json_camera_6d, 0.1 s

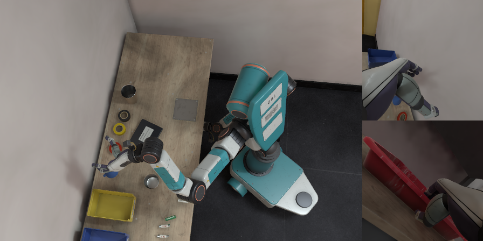R 46 51 2285, -52 9 85, -84 -27 -48, 23, tips 15 28 121, 21 67 123, 4 65 122, -12 67 120, -28 71 108. L -298 119 1280, -75 -39 54, 44 -90 -4, 93, tips 15 10 122, 21 -103 119, 4 -105 123, -13 -106 119, -28 -101 98. Camera 2433, -6 -35 -93
{"right": {"position": [0.046, 0.051, 2.285], "rotation": [-0.184, 0.959, -0.213, -0.836, -0.267, -0.479], "gripper": 0.023, "thumb": [0.015, 0.028, 0.121], "index": [0.021, 0.067, 0.123], "middle": [0.004, 0.065, 0.122], "ring": [-0.012, 0.067, 0.120], "little": [-0.028, 0.071, 0.108]}, "left": {"position": [-0.298, 0.119, 1.280], "rotation": [-0.498, -0.204, -0.843, 0.442, -0.896, -0.043], "gripper": 0.093, "thumb": [0.015, 0.010, 0.122], "index": [0.021, -0.103, 0.119], "middle": [0.004, -0.105, 0.123], "ring": [-0.013, -0.106, 0.119], "little": [-0.028, -0.101, 0.098]}}

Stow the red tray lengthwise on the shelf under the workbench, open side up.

{"right": {"position": [0.051, 0.046, 2.270], "rotation": [-0.185, 0.959, -0.214, -0.836, -0.268, -0.478], "gripper": 0.029, "thumb": [0.015, 0.024, 0.122], "index": [0.021, 0.070, 0.123], "middle": [0.004, 0.070, 0.123], "ring": [-0.012, 0.070, 0.120], "little": [-0.028, 0.074, 0.108]}, "left": {"position": [-0.298, 0.119, 1.280], "rotation": [-0.497, -0.205, -0.843, 0.442, -0.896, -0.043], "gripper": 0.093, "thumb": [0.015, 0.010, 0.122], "index": [0.021, -0.103, 0.119], "middle": [0.004, -0.105, 0.123], "ring": [-0.013, -0.106, 0.119], "little": [-0.028, -0.101, 0.098]}}
